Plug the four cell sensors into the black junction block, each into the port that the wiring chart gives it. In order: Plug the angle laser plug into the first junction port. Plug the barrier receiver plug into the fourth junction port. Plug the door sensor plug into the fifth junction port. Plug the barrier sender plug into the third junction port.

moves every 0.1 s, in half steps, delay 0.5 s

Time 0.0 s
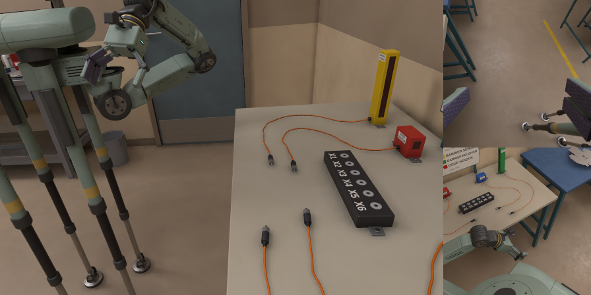C528 R432541415472569433405490529120e476551525

hold
B501498500
B503492500
B505484500
B507476500
B509471500
B511466500
B512463500
B513461500
B513462500
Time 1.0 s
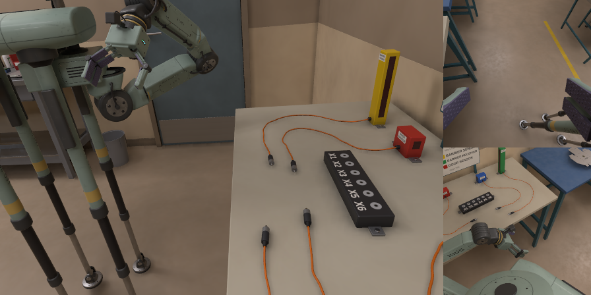C528 R434541411473569433405491529120e478551522

B512464500
B510469500
B508474500
B506481500
B504488500
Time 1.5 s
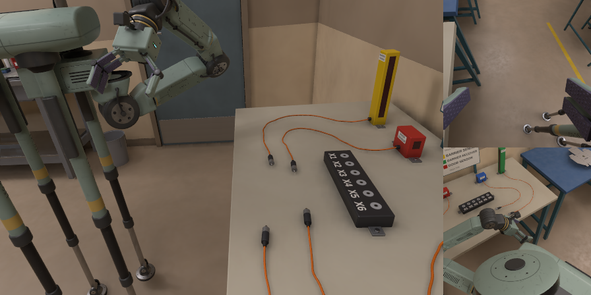C528 R445541394473569433405490529120e488551506

hold
hold
hold
hold
hold
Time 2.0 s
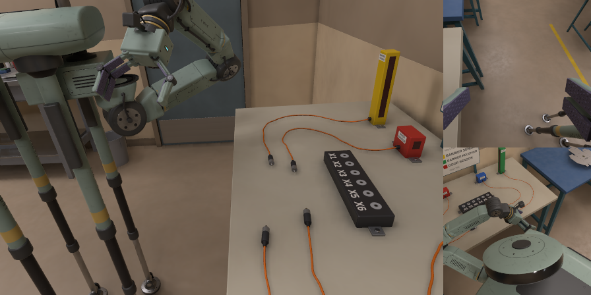C528 R453541381472569433405490529120e497551492

hold
R520506496503500499496
R542512491505500498486
R568520487508500497500
R585526482511500496480
R602532479516498494500
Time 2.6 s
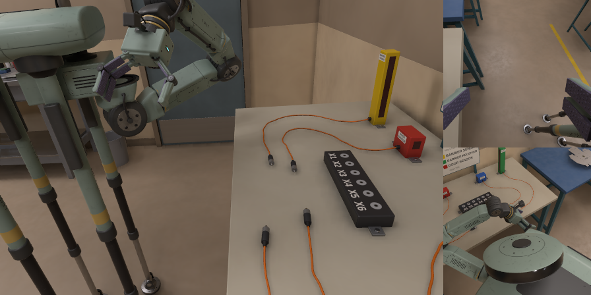C528 R453541381472569433405490529120e498551491

R612536477521498492477
R616540476527498490500
R616542476529496489476
R614544477532496488500
R613546479537496486467
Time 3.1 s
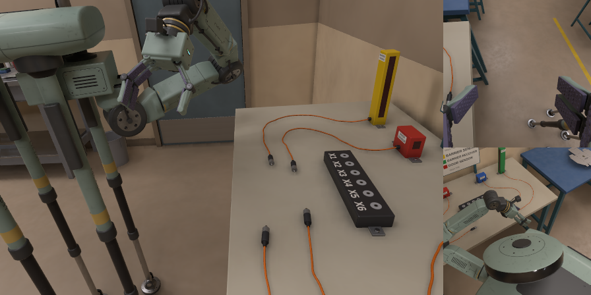C528 R466545378473573437405491529102e500553488

R611548478542496484500
R610550480548496482469
R608556479553496480500
R601562482557498477500
R585564486555498477500
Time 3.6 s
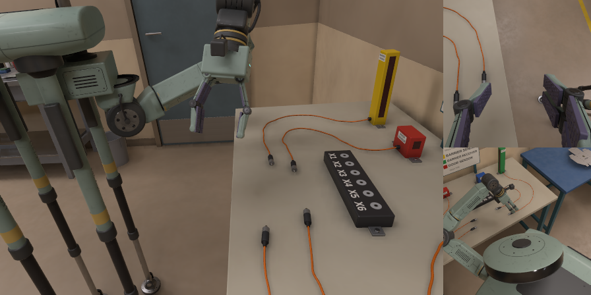C528 R497556371480588456404491526069e503547476

R564558490547496480500
R537548495531498486500
R517536497517500492500
R506520501507500494500
R503506499
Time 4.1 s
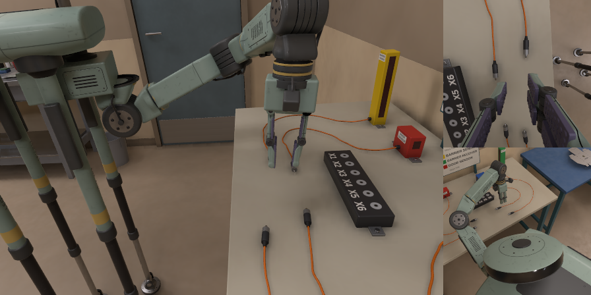C528 R527571366495600500402495520029e503538448

hold
hold
R498516495
R499532488
R500544487
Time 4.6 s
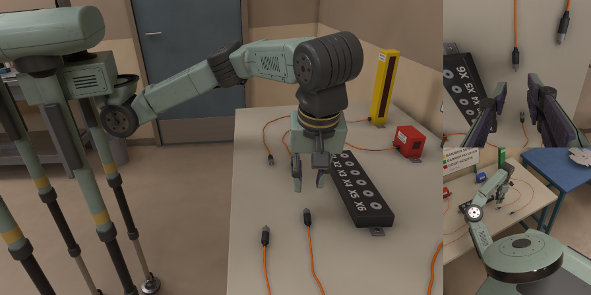C528 R536583365504597525402499518029e502539432

R500552487
R498554490
R499554493
R502544496
R501534498
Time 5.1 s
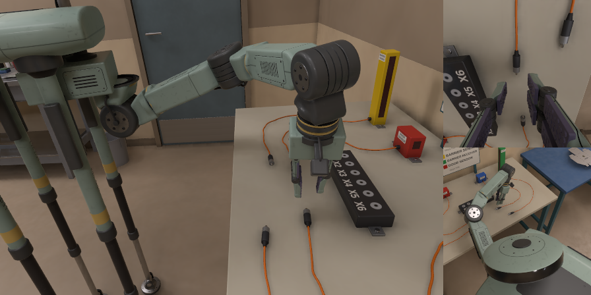C528 R536586363505597525402500518029e503541432

R500520500
R500512500
hold
hold
R500500500500500500471
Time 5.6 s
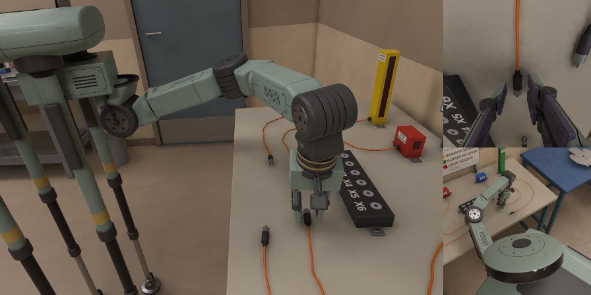C528 R536600361505597526402500518029e505547431

hold
hold
hold
hold
hold
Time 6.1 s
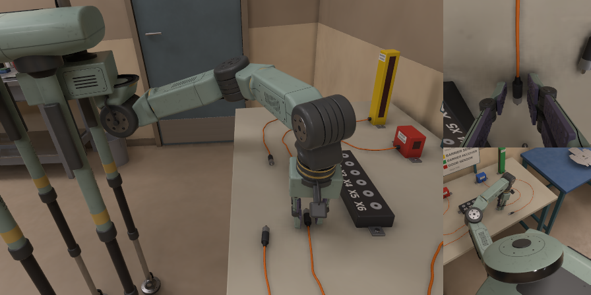C528 R536603361505597525402500519029e505549431

hold
hold
hold
hold
R501480503
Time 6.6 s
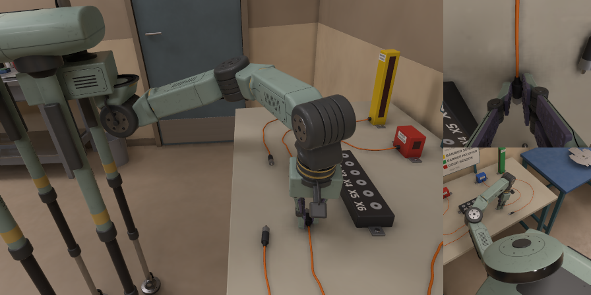C528 R536603361505597525402500519014e505549431

R503458508498498499500
R510442518490486489500
R516436527480472476500
R522438534472462465500e494460590
R524446539467456461500
R527454543466454460500e493482598
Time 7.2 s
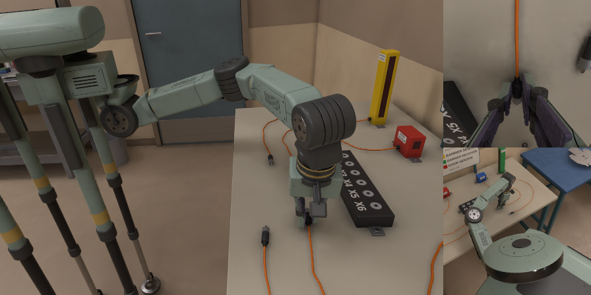C528 R536602361505597525402500519013e505548432

R528460544467454461500e494500590
R530466545467454461500e496516580
R529470546467454461500e496522571
R529474546466456460500e491512564
R531476547466454458500e484500559
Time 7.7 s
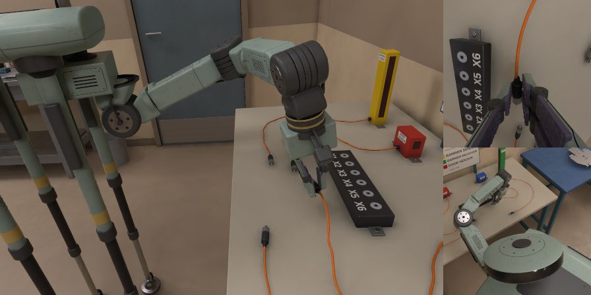C528 R541586369524597510404525489013e504538450

R530480549466454460500e484496545
R528484548467454461500e488500536
R532488550466452458500
R530492549467454461500
R531498552466454458500
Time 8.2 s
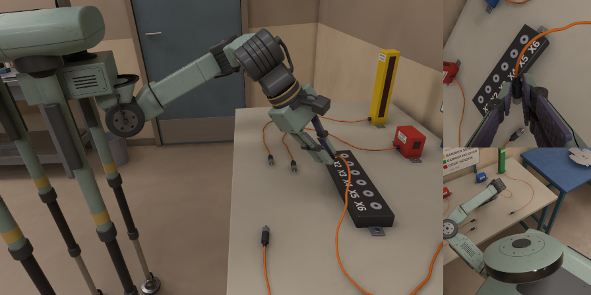C528 R549577381557582498433545441013e502541471

R533504553466452458500
R536514552466452460500e510514487
R535524549467456461500
R532536545475466469500e514524484
R529550537483476479500e508510486
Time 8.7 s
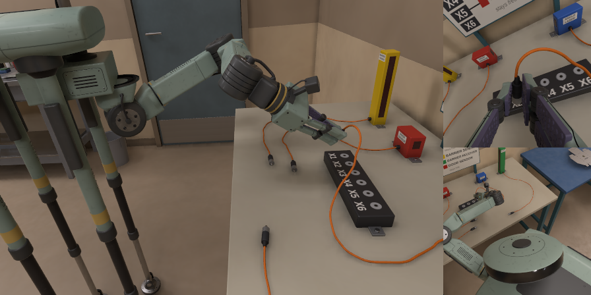C528 R557572394583555506483536408013e499541481

R522546523492488490500e505504489
R515534511
R506520505
hold
hold
